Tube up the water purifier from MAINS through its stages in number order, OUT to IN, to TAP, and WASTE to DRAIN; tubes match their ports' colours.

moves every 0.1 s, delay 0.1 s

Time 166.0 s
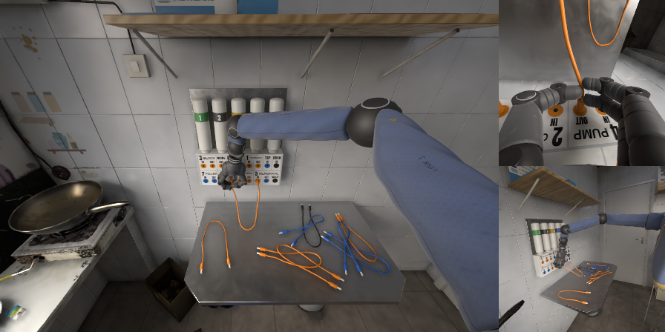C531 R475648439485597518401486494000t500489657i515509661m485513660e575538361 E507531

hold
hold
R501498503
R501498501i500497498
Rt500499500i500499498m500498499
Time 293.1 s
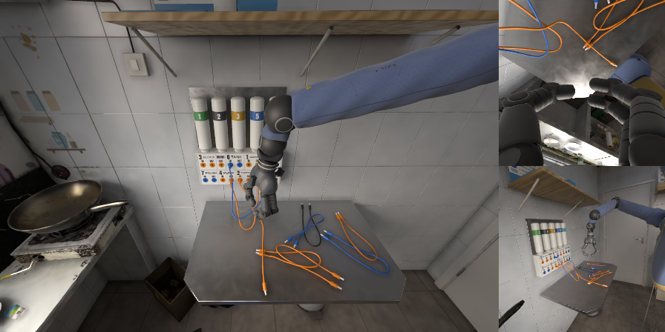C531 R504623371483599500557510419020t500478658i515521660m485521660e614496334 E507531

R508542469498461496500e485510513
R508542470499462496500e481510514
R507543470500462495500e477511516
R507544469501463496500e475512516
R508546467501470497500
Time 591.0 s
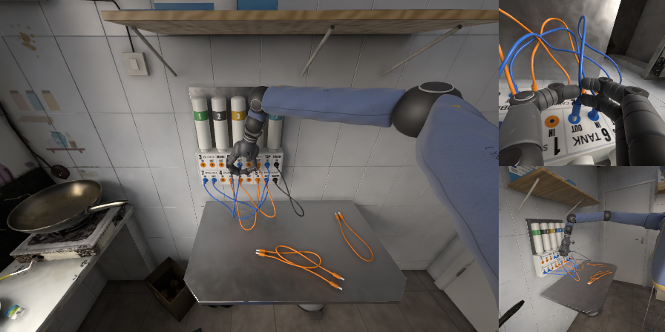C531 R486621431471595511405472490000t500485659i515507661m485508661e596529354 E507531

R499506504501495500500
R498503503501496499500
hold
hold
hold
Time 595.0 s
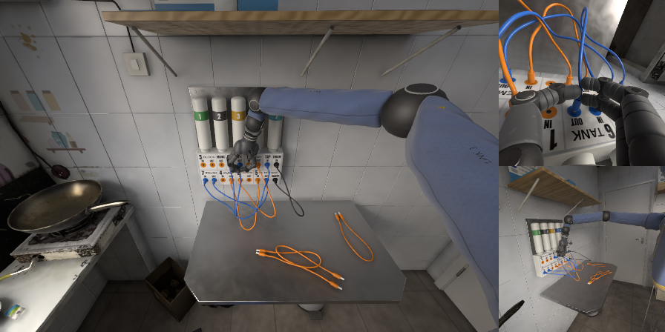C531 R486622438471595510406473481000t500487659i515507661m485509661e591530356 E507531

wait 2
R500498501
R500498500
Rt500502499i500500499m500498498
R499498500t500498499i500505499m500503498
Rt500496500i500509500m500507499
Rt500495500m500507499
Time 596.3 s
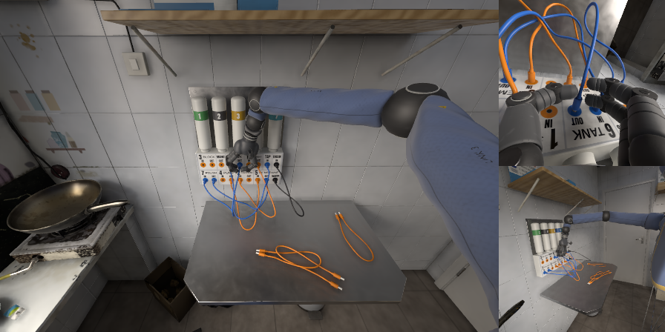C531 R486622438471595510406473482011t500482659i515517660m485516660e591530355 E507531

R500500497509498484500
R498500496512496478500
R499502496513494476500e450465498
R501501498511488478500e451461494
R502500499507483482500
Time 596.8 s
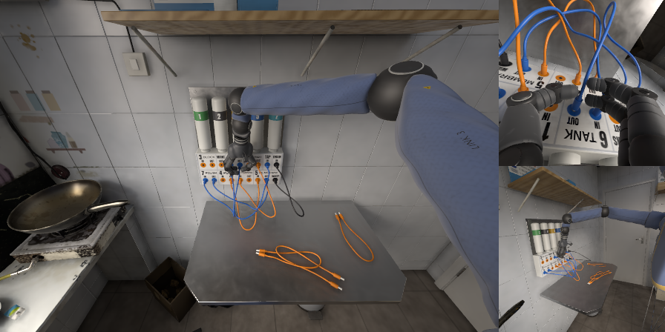C531 R486623437496597525404503474011t500482659i515517660m485516660e577517355 E507531

R503500500504482486500i500499500
R502500501502485491500
R500500500500492495500
R500500499500497498500
R499499499
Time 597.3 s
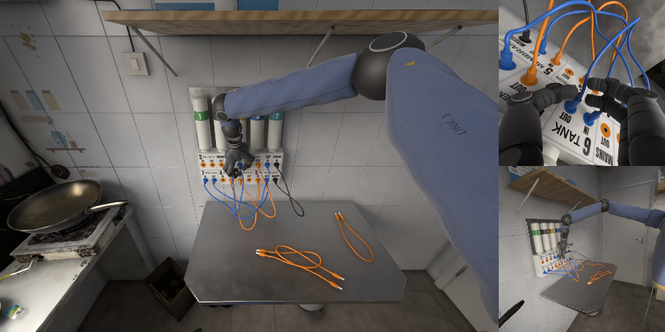C531 R488623438510594532417525451011t500482659i515517660m485516660e566508353 E507531

hold
Ri500499499
hold
Rt500504500i500495499m500496500
R498499499t500505500i500495500
R497498499m500495500
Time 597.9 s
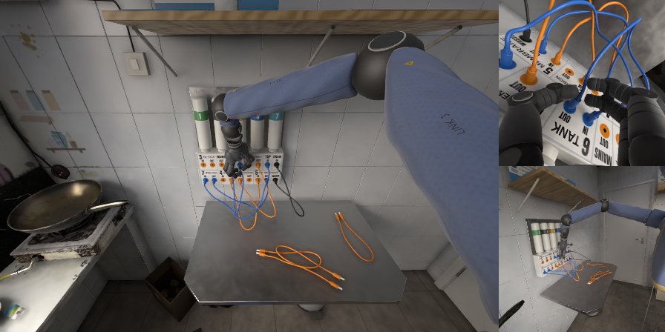C531 R488623438510594532417526451008t500484659i515516660m485514660e566508353 E507531

R497498502t500504500i500495500m500495500
R498498506t500504500i500499500m500495500e494502501
R499499508i500500499m500495500
R498499509t500499500i500498499m500500501
R498499509t500502498i500494497m500497498
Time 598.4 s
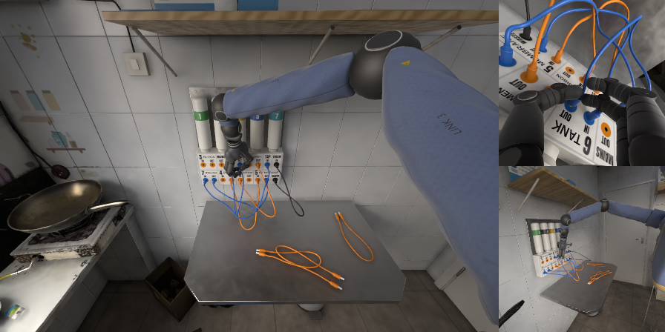C531 R488623440510594532417526450001t500489659i515517661m485510661e564507353 E507531

R499499510m500496498
R500499512i500494498
R500499512i500494498
R500499512
R501499512t500501499i500494498m500493498
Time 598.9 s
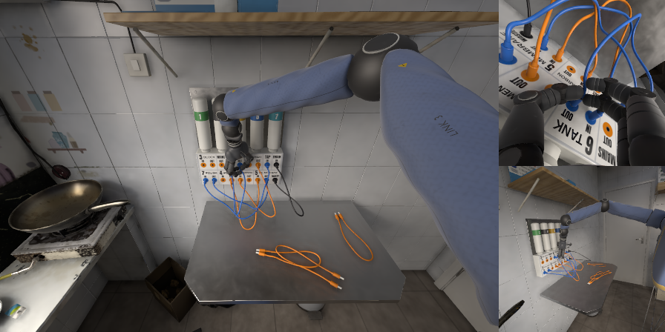C531 R488623442510594533417526450000t500491657i515515660m485512660e564508355 E507531

hold
Rt500502499i500494498
hold
Rt500503498m500492497
R500500507t500504498i500493497m500491497
R499499502
R499498497
R499499497t500500499i500497498m500495498
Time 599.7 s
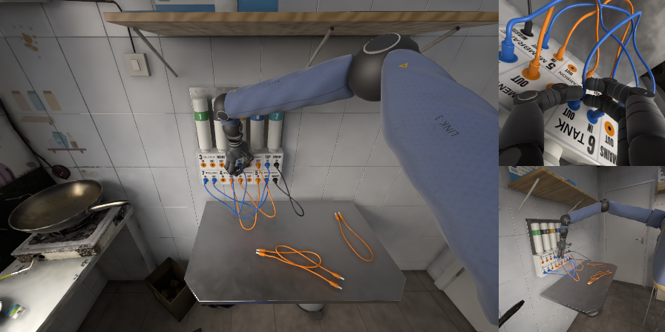C531 R488623442509594533417526450000t500491657i515513659m485512660e564508354 E507531

Rt500493501i500503500m500503500
Rt500488502i500507500m500509500
Rt500488503i500506501m500510501
Rt500493501i500504501m500510501
R498499498i500502501m500509501
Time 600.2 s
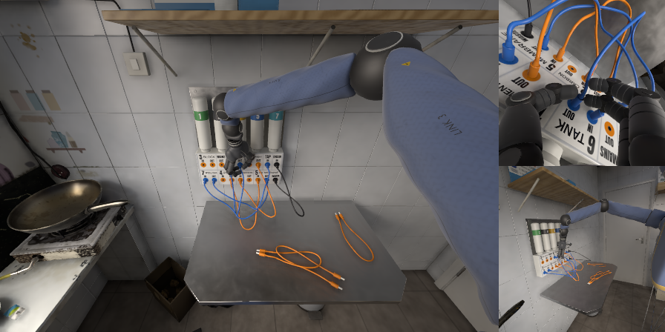C531 R488623441510594533417526451017t500479659i515520660m485516659e565508353 E507531

Rm500508501
R498497496
R498487488m500506502
R499475477
R505468463i500499500m500500501e518475487
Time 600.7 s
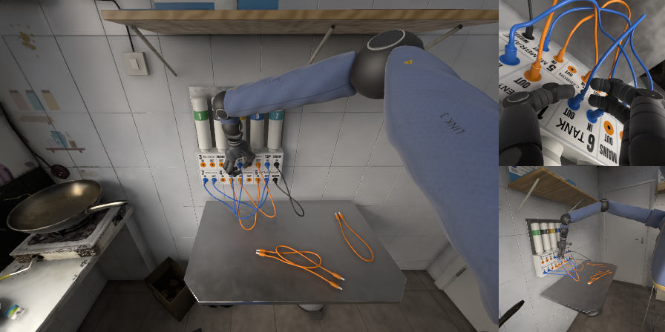C531 R488621439510594532417525451022t500478659i515522660m485523660e566506352 E507531

R514470452m500497500e528474484
R527479449499500500500i500499500m500496500e540478483
R540489452497500501500e543474478
R548497457495500501500e547477476
R551500460493500501500e552489478
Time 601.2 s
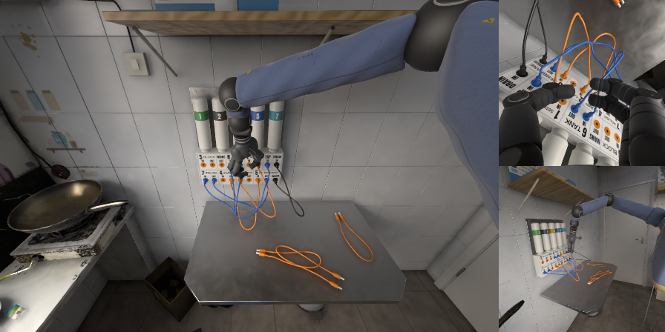C531 R499609417509594533417525451021t500478659i515521660m485521661e583491342 E507531

R553502461492499501500e557499480
R553502463493499501500e557503479
R554501463493500501500e557504476
R552502462493500501500e555506474
R552503462493499501500e554507471
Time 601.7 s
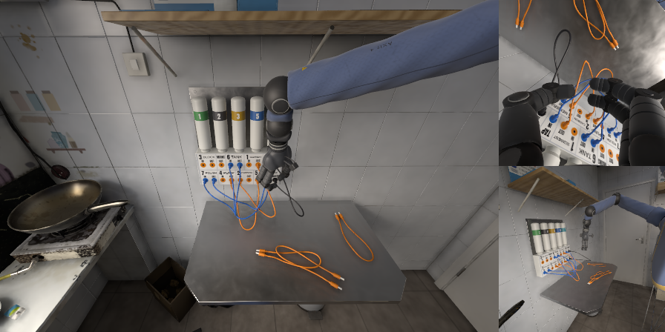C531 R527610396506597523417518447021t500478659i515521660m485521661e612488329 E507531

R552505463493499501500e553510470
R549511465493500501500e550514472
R545518468493500501500e547524478
R540530471494499501500e543533484
R537541474494499501500e538536488
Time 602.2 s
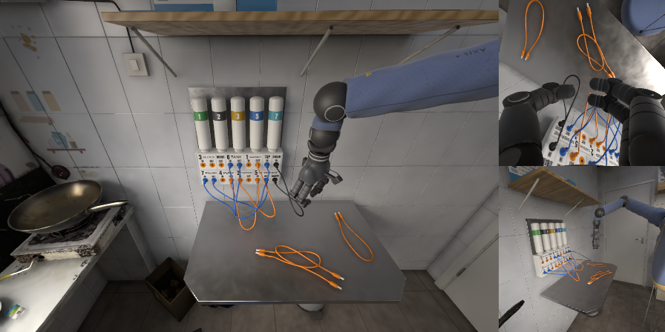C531 R554615378503599512417509445021t500478659i515521660m485521661e639494315 E507531

R530550479494500501500e528537495
R522555484494500501500e519537502
R513560491495499501500e511538510
R507561499496499501500e504539516
R503557511e496537521
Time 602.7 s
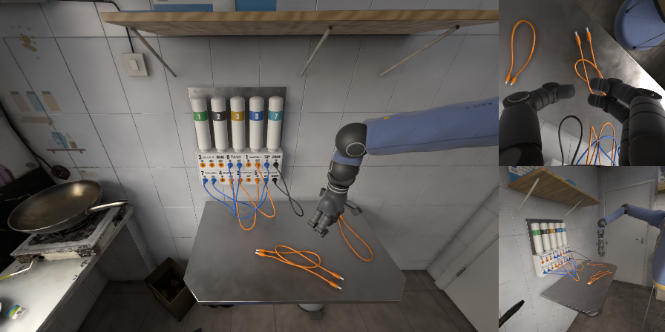C531 R568643368500600502418501443021t500478659i515521660m485521661e652513314 E507531

R500552522e491534523
R498538525e490526520
R499523523e492518514
R499509515
R499502505
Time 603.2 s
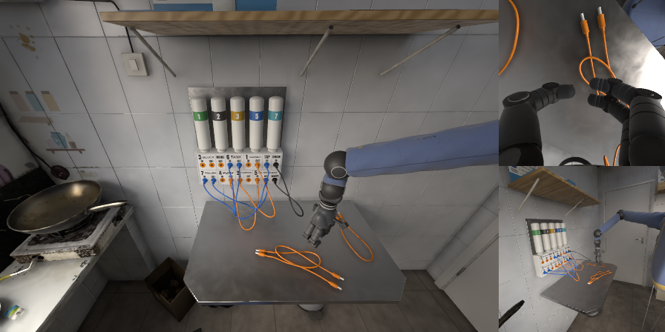C531 R569668377500600499418500443021t500478659i515521660m485521661e647528324 E507531

hold
hold
hold
hold
hold
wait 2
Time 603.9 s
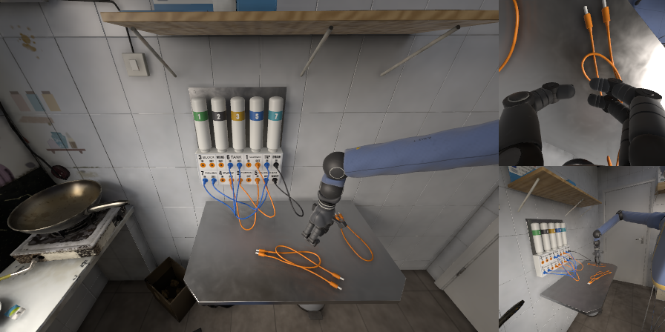C531 R569669379500600500418500443021t500478659i515521660m485521661e647528325 E507531

R501511498500498500500
R503525496499495500500
R504534495499493500500e507535503
R504536496500492500500e509538501
R504536495501493500500
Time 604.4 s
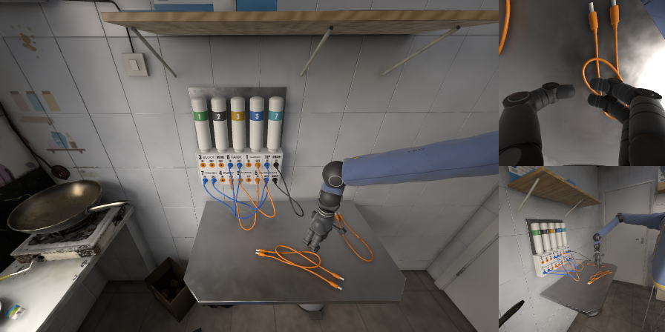C531 R571680378500600499423499436021t500478659i515521660m485521661e648536326 E507531

R502532496501494500500e505532501
R500525497e508534498
R500520498e506528498
R499514499
R499509499
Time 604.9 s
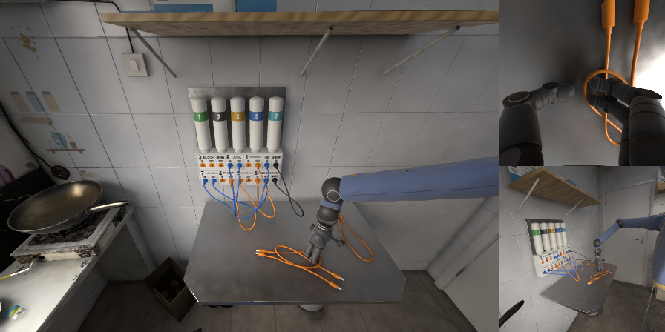C531 R572695376500600499427499431021t500478659i515521660m485521661e650552326 E507531

R499503500
hold
Ri500499500
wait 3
R499500499t500504500i500496500m500496500
Ri500495500m500495500
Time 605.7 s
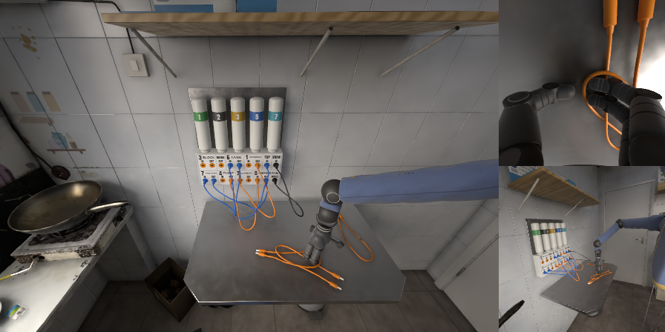C531 R572697377500600499427499431020t500478658i515521660m485520660e650554327 E507531

Rt500504500i500495500m500495500
R500499500t500503500i500495500m500495500
Rt500503500i500495500m500495500
Rt500503500i500495500m500495500
Rt500504500i500495500m500495500
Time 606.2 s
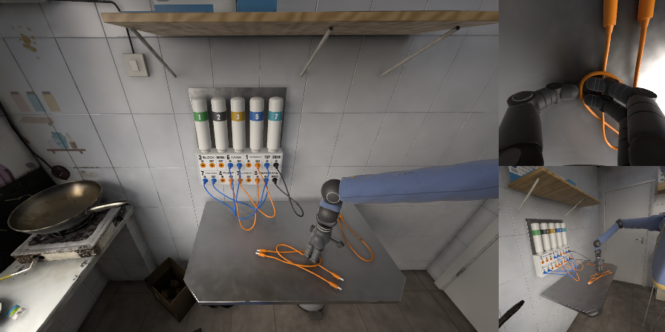C531 R572697377500600499427499431008t500483658i515515660m485514660e650554327 E507531

Rt500504500i500495500m500495500
Rt500505500i500494500m500494500
Rt500500499i500499499m500494499
Rt500501499i500498499m500498499
Rt500503498i500497498m500497498
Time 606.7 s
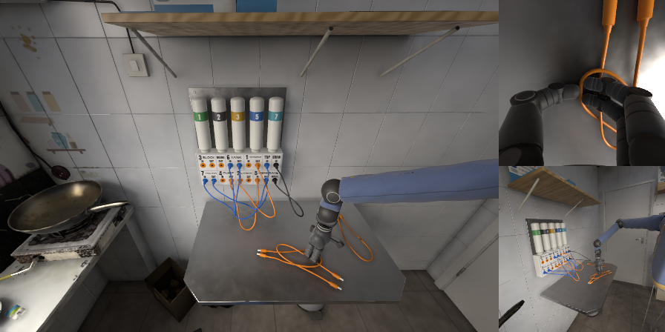C531 R572696377500600499427499431003t500485660i515512661m485510662e651554327 E507531

Rt500505497i500496498m500496497
R500495499m500496498
R500488499
R499477499
R498468499
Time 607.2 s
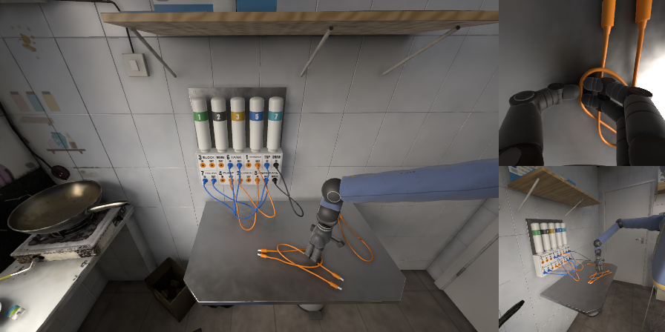C531 R573695376500600500427500431002t500486658i515511660m485510661e651553326 E507531

R494458499e502476495
R491450500t500504499e499470496
R488445499e498469496
R487446499e496471497
R486447499e494472498
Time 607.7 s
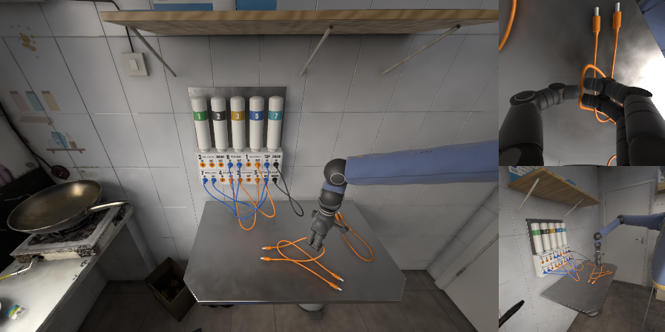C531 R570672377500600500427500431001t500487658i515511660m485510661e652539323 E507531

R485448499e493472498
R483447499e491473499
R482448499e490472499
R481448499
R480449499
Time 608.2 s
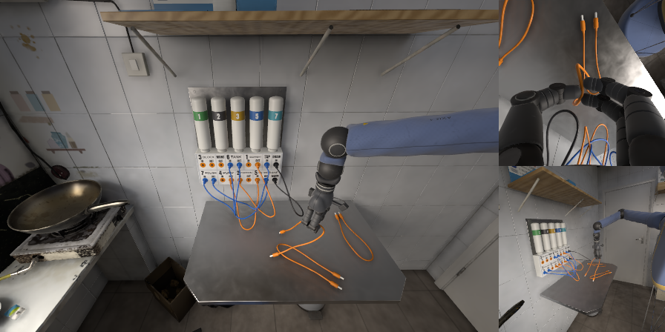C531 R562644377500600500427500431000t500487658i515511660m485510661e648522321 E507531

R479449499
R479449499e485471499
R481451499
R482454499500500499500
R486465499e486473496
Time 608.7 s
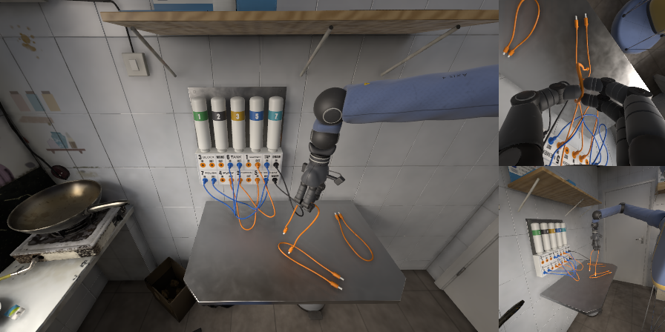C531 R551617377499600500427500431000t500488658i515511660m485510661e641507320 E507531

R489475499e486470493
R494487499e493482494
Re499496498
hold
hold
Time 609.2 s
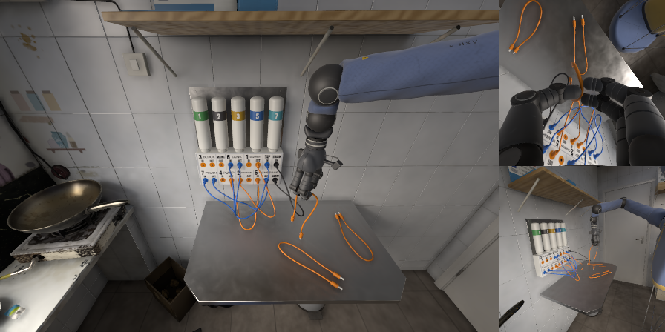C531 R547606377500600500427500431000t500488658i515511660m485509661e636496318 E507531

hold
hold
R498498498
R498498498
hold
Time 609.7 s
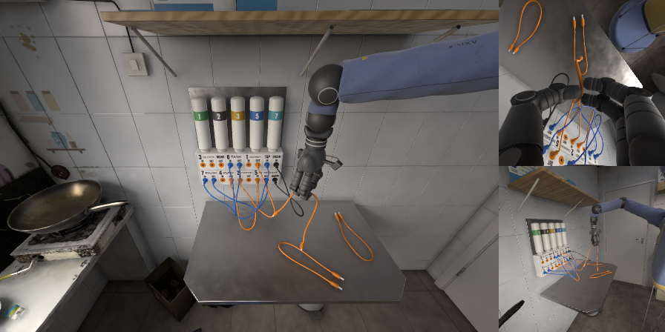C531 R547606376500600500427500431000t500488658i515511660m485509661e636496318 E507531

hold
hold
hold
hold
hold
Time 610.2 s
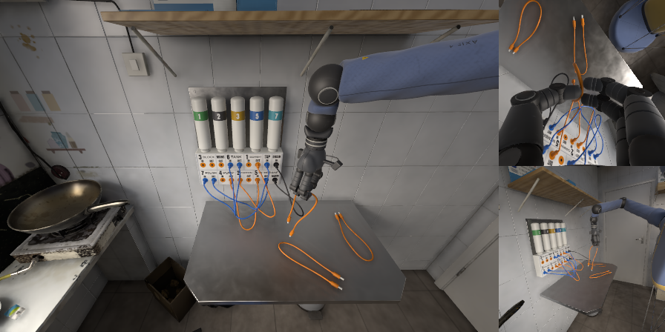C531 R547606376500600500427500431000t500488658i515511660m485509661e636496318 E507531

hold
hold
hold
hold
hold
